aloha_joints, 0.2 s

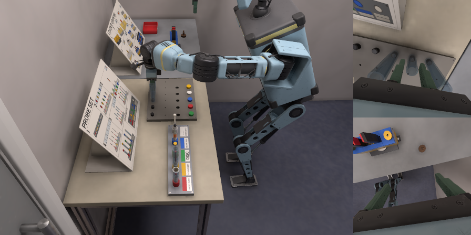R joints 23 110 20 113 115 -96 29, 381 -441 217, 0 0 -100, 0 -100 0, 110. L joints 126 18 -106 66 -77 81 -133, 619 124 55, 0 0 -100, 1 -100 0, 35. Torso joints 404. Base. Camera 516 1237 935, -1 -71 -70, -100 2 0
[2.198, 0.306, -1.851, 1.159, -1.343, 1.421, -2.319, 0.32, 0.407, 1.915, 0.351, 1.973, 1.998, -1.680, 0.499, 1.00, 0.404, 0.000, 0.000, 0.000]

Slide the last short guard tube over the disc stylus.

[2.183, 0.305, -1.855, 1.159, -1.353, 1.406, -2.318, 0.32, 0.408, 1.915, 0.350, 1.973, 1.998, -1.681, 0.499, 1.00, 0.404, 0.000, 0.000, 0.000]
